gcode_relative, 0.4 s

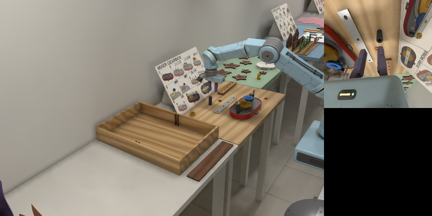R 707 84 953, -1 0 -100, 100 1 -1, 27. Base. Camera -121 1568 1702, 56 -70 -46, -79 -61 -4

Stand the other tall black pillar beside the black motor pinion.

G91 G1 X12.7 Y-3.5 Z-26.4
